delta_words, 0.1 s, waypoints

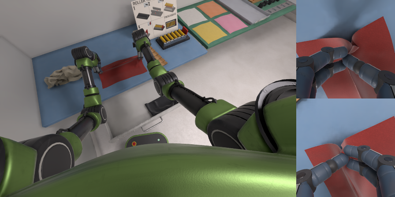R -62 677 669, 0 100 -2, 14 -2 -99, 0, tips 0 -4 140, 12 6 143, -12 7 144. L -361 677 530, 0 100 -3, -3 3 100, 0, tips 0 4 141, 12 -6 144, -12 -5 144. Base. Head -9 66. Camera 1544, 0 91 41, 100 0 0

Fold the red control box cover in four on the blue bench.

R left 19 up 35 away 18 tipaway 6 ccw 1 tipleft 6 open 1t500518490i500484492m500483492 L left 6 up 34 near 2 tipaway 4 cw 1 tipleft 4t500480487i500516492m500517491 B499500500 E502499
